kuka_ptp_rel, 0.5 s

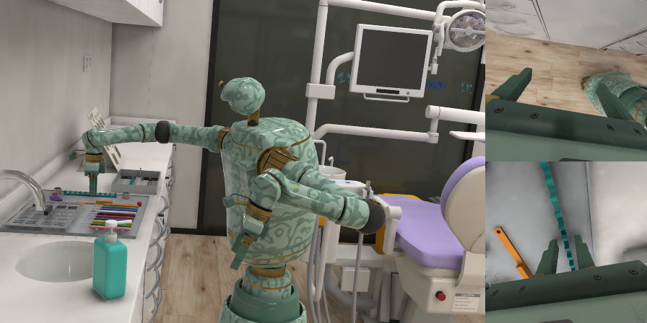R joints 101 51 -94 70 123 -103 66, 597 -400 29, -1 0 -100, -25 -97 0, 28. L joints -54 56 79 139 121 -103 28, 304 445 82, 32 -12 -94, -34 -94 0, 110. Torso joints 231. Base. Camera 784 1687 600, -35 -92 -19, -94 34 9

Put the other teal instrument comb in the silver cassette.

R: PTP_REL {A1 0.04, A2 -0.13, A3 0.01, A4 -0.21, A5 0.12, A6 -0.13, A7 -0.06}
R: GRIP(0.2)
